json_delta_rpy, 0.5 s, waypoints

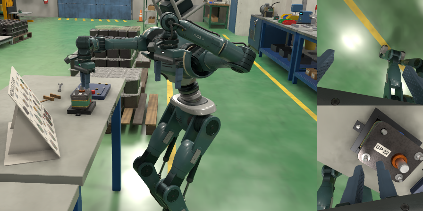R 473 -143 139, 0 -1 -100, 28 -96 1, 21. L 351 438 294, 0 1 -100, 12 -99 -1, 110. Base. Camera 970 1476 623, -46 -82 -33, -88 48 3

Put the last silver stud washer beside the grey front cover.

{"right": {"position": {"x": -62.2, "y": -88.8, "z": -3.4}, "rotation": {"roll": 0.3, "pitch": 0.5, "yaw": 14.4}}, "left": {"position": {"x": -0.1, "y": -0.2, "z": 0.1}}, "base": {"forward": -0.1, "left": 0.0, "turn_left": 0.0}}
